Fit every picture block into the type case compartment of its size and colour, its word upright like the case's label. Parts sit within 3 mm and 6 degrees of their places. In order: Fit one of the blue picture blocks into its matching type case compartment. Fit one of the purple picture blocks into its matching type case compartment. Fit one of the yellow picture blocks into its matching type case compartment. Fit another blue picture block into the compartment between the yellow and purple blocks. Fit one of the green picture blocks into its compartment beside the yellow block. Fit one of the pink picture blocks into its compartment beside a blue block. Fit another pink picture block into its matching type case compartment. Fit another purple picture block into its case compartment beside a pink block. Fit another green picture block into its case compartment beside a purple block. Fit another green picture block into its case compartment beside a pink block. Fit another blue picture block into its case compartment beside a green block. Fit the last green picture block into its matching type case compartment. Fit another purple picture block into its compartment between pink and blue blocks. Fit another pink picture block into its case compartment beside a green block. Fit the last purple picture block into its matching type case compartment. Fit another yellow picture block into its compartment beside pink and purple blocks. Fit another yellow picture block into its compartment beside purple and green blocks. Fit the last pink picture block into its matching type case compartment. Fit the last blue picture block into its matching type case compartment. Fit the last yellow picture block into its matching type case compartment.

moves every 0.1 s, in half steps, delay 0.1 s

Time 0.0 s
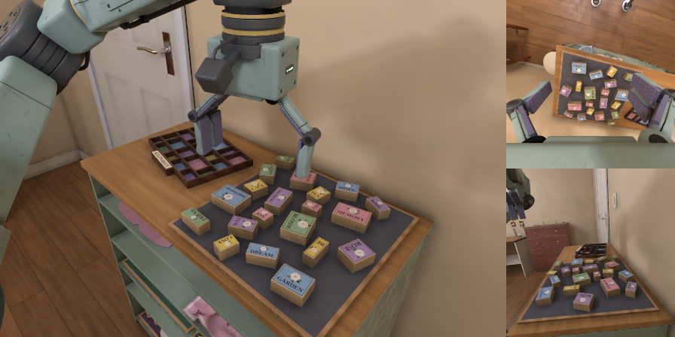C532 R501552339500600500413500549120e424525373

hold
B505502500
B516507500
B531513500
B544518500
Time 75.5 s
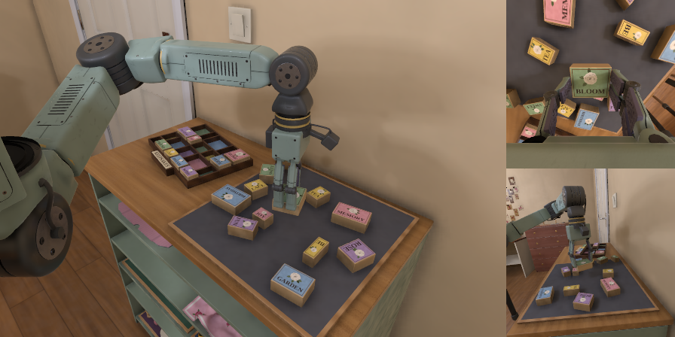C532 R518598389504600499466500406063e431542413

R444500597500476502500
R446500594500476500500
R445500592500476500500
R444500595500476502500
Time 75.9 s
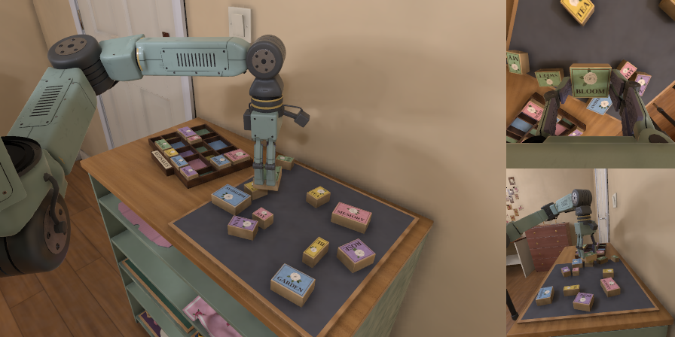C532 R507598409504600499482500402063e416543414

R446500594500476502500
R446500596502476500500
R446500594502476500500
R444500595502476502500
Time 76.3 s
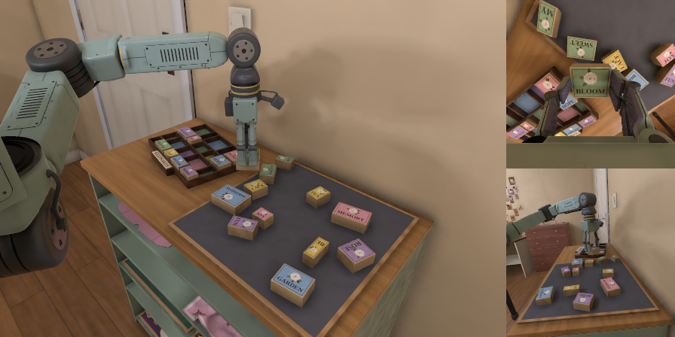C532 R496598428504600500499500400063e406545413

R444500595500476502500
R446500594500478500500
R446500596502476500500
R446500594502476500500
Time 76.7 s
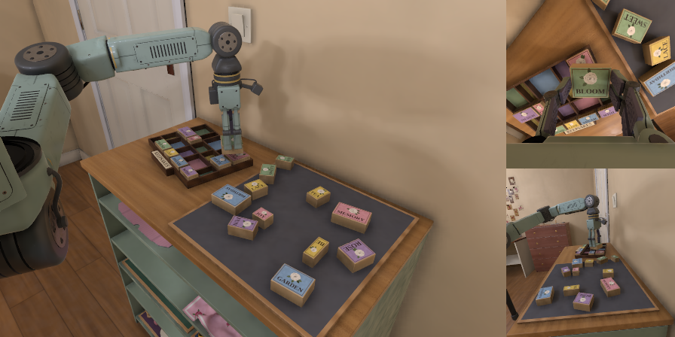C532 R484598448503600499516499401063e401546412

R444500595502476500500
R446500594502478500500
R446500594502476502500
R447502594502476502500
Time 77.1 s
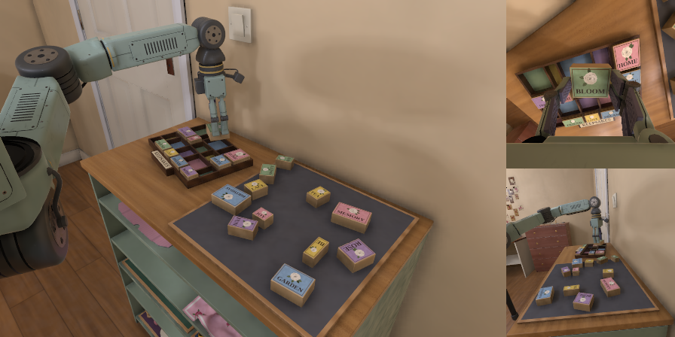C532 R473598468504600500533499405063e400548412

R447506594502476500500
R449512592502478500500
R455516580502478502500
R465520563502480502500
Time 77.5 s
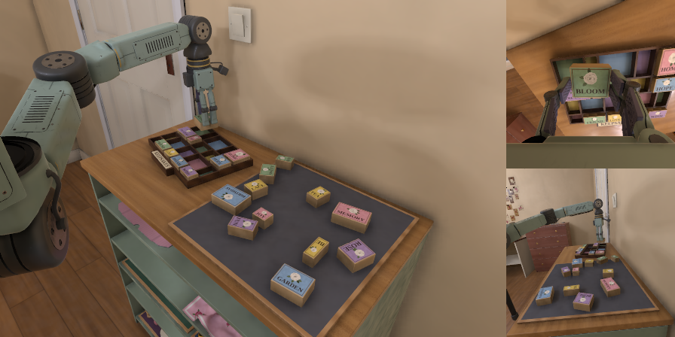C532 R462600487503600501548499412063e406551414

R479520542502486500500
R489516523502492500500
R496510509502496502500
R501506504
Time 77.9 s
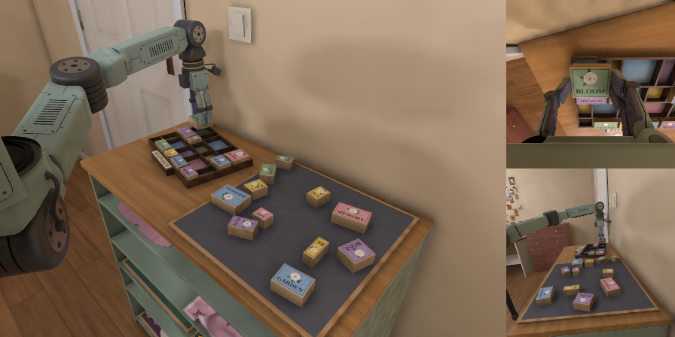C532 R457604495503600502556500417063e411554416

hold
R502502500
hold
hold
hold
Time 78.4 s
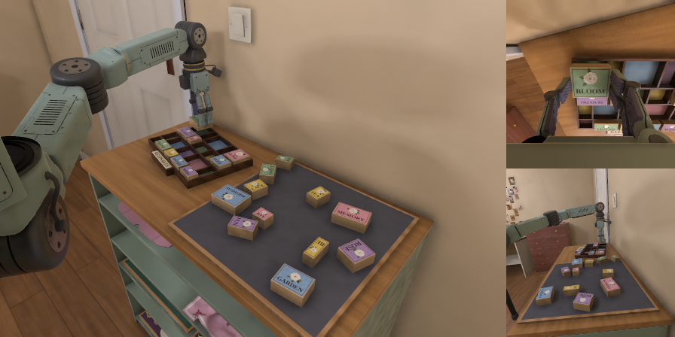C532 R458604495503600502556500417063e411554416

R502510500498500500500
R502520500
R502522502
R500518502
R500516500
